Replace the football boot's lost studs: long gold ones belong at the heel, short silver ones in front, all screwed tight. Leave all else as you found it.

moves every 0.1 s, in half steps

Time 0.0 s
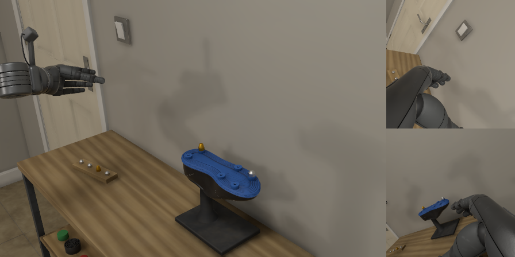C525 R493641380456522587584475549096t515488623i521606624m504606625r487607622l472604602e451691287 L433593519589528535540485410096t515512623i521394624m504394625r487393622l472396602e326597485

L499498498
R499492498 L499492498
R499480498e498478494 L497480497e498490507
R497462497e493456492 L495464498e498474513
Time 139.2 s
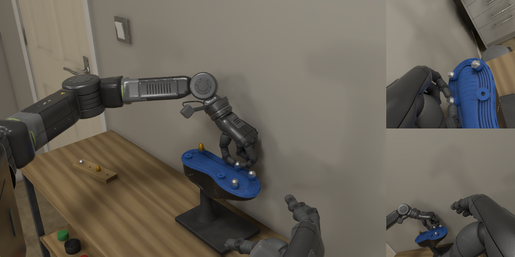C525 R521611387456522587584475549096t515488623i521606624m504606625r487607622l472604602e475655292 L521649495500600500419500559005t518467606i518440607m506455564r490457557l478459551e425603513

hold
Lt499499499i500501499m500501502r500501502l501500502
hold
Li500501500m500500501r500500501l500500501
L499498498500498500500t500500501i500501500m500499499r500499499l499500499
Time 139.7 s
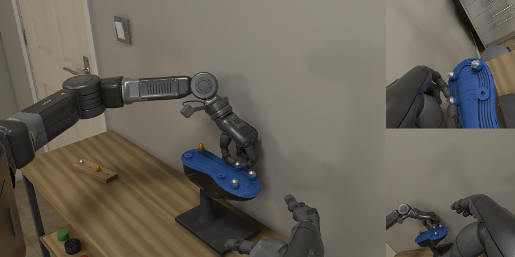C525 R521611387456522587584475549096t515488623i521606624m504606625r487607622l472604602e475655292 L521650495500600500419500559005t518467606i518440607m506456565r490458559l479459553e426604513

L499496498500490500500t500501500i500499500m500499498
L497492499500478500500t500502500i500498500l500500499
L497492499500458500500t500503501i500497500r500500499
L496494499500434500500t500504501i499497500
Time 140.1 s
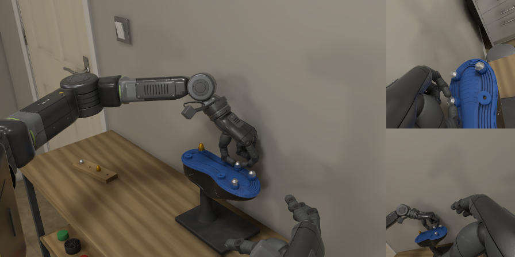C525 R521612387456522587584475549096t515488623i521606624m504606625r487607622l472604602e475655292 L521649495500600500411500545008t518469607i518438608m506455564r490457557l478459552e423603514

L496494499500420500500t500502500i500497500m500501502r500501501l501500501e479472507
L496496499500414500500i500498500m500501505r500502504
L497496497500412500500t499500499i500499500m500500506r500501504l501502503e505492496
L497498497500406500500m500500506l500501503
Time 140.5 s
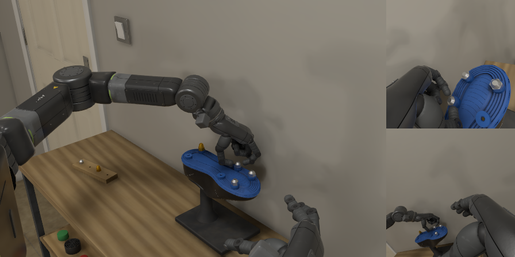C525 R521611387456522587584475549096t515488623i521606624m504606625r487607622l472604602e475656292 L520649495499600500401499490011t518472607i518435608m506456568r490459560l478459553e421599515

L497500499500400500500m500500505r500500502
L497500499502396499500m500501504r500500502l500500502
L497500497502394499500r500500502
L497500497500394500500m500500502r500500502l500500502e580486457
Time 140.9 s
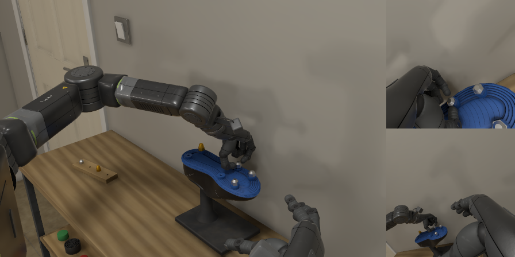C525 R521611387456522587584475549096t515488623i521606624m504606625r487607622l472604602e475656292 L520649495500600500430500428011t517472606i518435608m506457573r490459563l478460556e430598511

L497500497501392502500r500500502
L495500498501406502500r500500502l500500502e574488450
L494502496501424502500
L495498498501452502500r500501501l501500501
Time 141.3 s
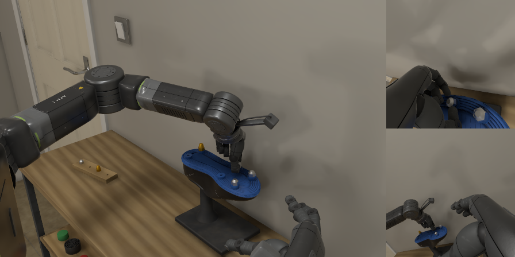C525 R521612387456522587584475549096t515488623i521606624m504606625r487607622l472604602e475655292 L520649495501600500488500401011t517472606i518435608m506456574r490459565l478460558e444596502

Lr500501501
Ll501501501
hold
L499498498500500500500
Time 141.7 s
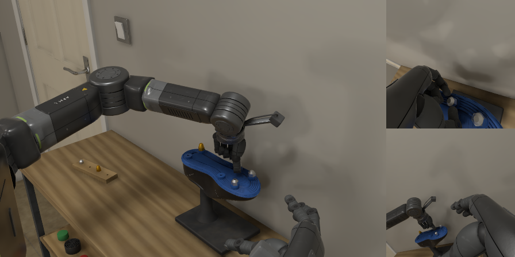C525 R521611387456522587584475549096t515488623i521606624m504606625r487607622l472604602e475655292 L519649495500600500497500400011t517472606i518435608m506456574r490460566l479461559e446596500

hold
Lt500496500i500504500
L498498501500502500500t500495500i500505500
L498498501500504500500
